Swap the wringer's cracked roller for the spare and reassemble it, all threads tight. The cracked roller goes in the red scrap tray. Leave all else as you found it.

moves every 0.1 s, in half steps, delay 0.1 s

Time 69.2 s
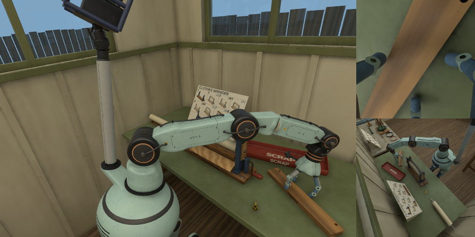C527 R619681416473596494594528521094t500444647i548528647m453527647e553597417

R497478500
R496470498500500497500
R490464497504500488500
R480464497505500479500
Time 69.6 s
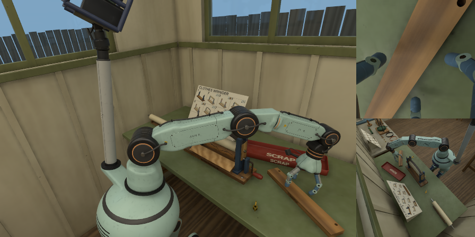C527 R619677416473596494594527521094t500444647i548528647m453527647e552592417

R482476498504500485500
R493490500501500494500
hold
hold
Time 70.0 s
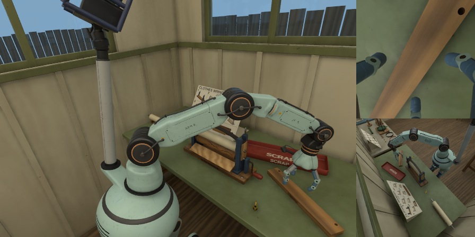C527 R617672415483599496596517522094t500444647i548528647m453527647e547575417

R493484505t500506500i495497500m505497500
R484468512500498500500t500512500i490494500m510494500
R475448520500496500500i490494500m510494500
R468434528500496500500t500511500i490494500m510494500
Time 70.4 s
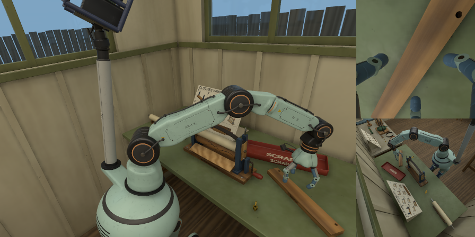C527 R614667417483599496596517523080t500452647i542524647m458524647e544568419

R461422535500496500500t500511500i490494500m510494500
R452416539500494500500t500504499i495497499m505497499
R443420548500490500500t500504500i497498500m503498500
R433426558500486500500t500503499i497498499m503498499
